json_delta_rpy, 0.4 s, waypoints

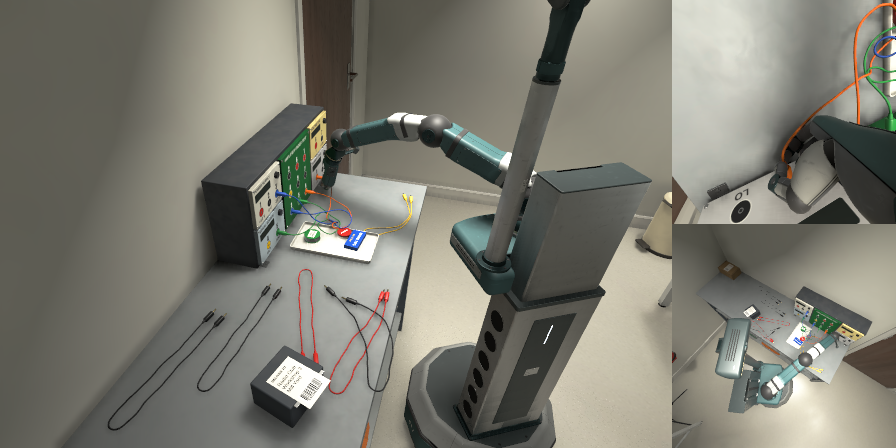R 641 490 41, 81 15 -57, -59 25 -77, 0, tips 20 36 105, 20 50 106, 7 45 63. Base. Camera -784 764 857, 79 -18 -58, -22 -98 0

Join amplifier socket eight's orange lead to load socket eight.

{"arm": {"position": {"x": -0.1, "y": 0.0, "z": -0.1}, "rotation": {"roll": -0.1, "pitch": -0.3, "yaw": 0.1}, "grip": 0.09, "thumb": {"thumb_x": -2.2, "thumb_y": -7.6, "thumb_z": 3.6}, "index": {"index_x": -1.7, "index_y": 14.3, "index_z": 1.6}, "middle": {"middle_x": -1.0, "middle_y": -0.7, "middle_z": 7.3}}, "base": {"forward": 0.3, "left": 0.0, "turn_left": 0.1}}
